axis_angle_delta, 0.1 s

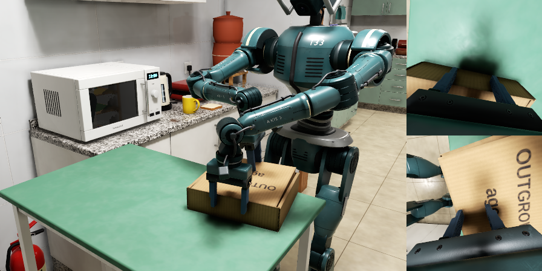R 399 34 100, -15 5 -99, 94 32 -12, 49. L 592 91 52, 0 0 -100, 31 -95 0, 76. Base. Camera 1234 627 528, -68 -66 -32, -70 71 0

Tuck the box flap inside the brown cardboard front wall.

right position: -0.1 0.0 -0.7; rotation: 0.03 -1.00 0.00 3.0; gripper: 5.0
left position: 0.0 0.0 0.0
base: 0.0 0.0 0.0
